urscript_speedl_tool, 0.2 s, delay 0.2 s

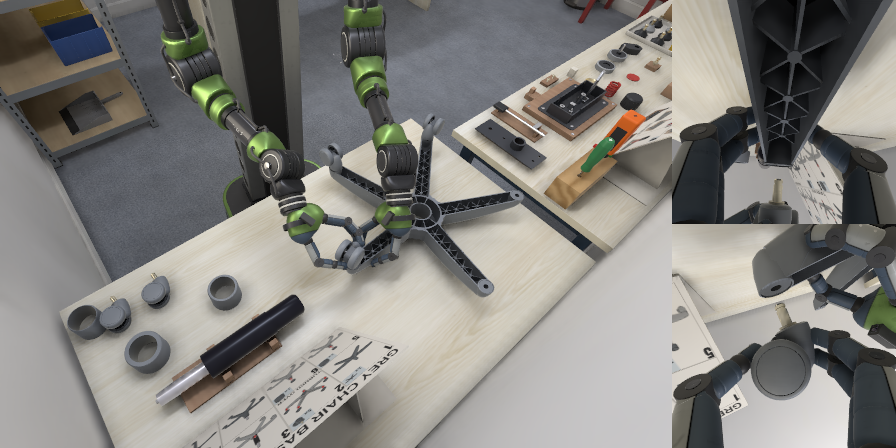R 59 707 407, 83 38 -41, 53 -27 80, 43, tips 0 -29 145, 12 31 147, -12 32 147. L 113 795 452, -45 79 -42, 69 0 -73, 29, tips 0 23 144, 12 -24 146, -12 -24 146. Base. Camera 855, 4 83 56, 100 -4 0

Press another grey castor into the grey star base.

speedl(in_tool([0.027, -0.011, 0.012, 0.00, 0.00, 0.00]), a=5) # right
rq_move(197) # right
set_thumb([0.000, 0.000, 0.000]) # right
set_index([0.000, 0.000, 0.000]) # right
set_middle([0.000, 0.000, 0.000]) # right
speedl(in_tool([0.000, 0.000, 0.000, 0.00, 0.00, 0.00]), a=5) # left
rq_move(225) # left
set_thumb([0.000, 0.000, 0.000]) # left
set_index([0.000, 0.000, 0.000]) # left
set_middle([0.000, 0.000, 0.000]) # left
set_base([0.000, 0.000, 0.00])
